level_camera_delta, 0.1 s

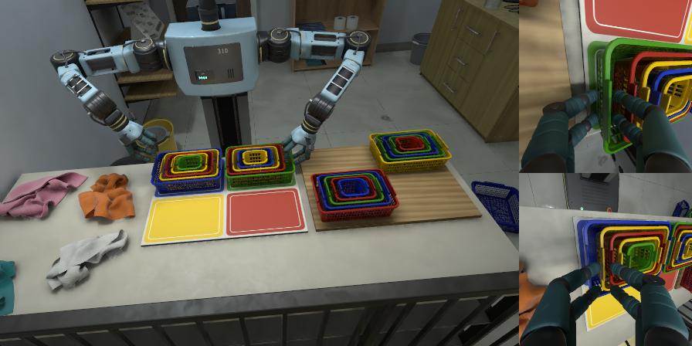R -408 670 808, 42 91 3, 91 -42 6, 12, tips 19 -14 132, 19 14 131, -19 14 131, -19 -14 131. L 78 743 840, -42 91 -4, -91 -42 -6, 16, tips 19 16 131, 19 -16 131, -19 -16 131, -19 16 131. Base. Camera 806, -4 70 72, 100 5 0

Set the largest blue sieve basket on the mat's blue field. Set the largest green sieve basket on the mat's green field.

R556499503500500500499t500500500i500500500m500500500r500499501 L501493500500500500501t500500499i500500500m500500500r500501500 B500500500
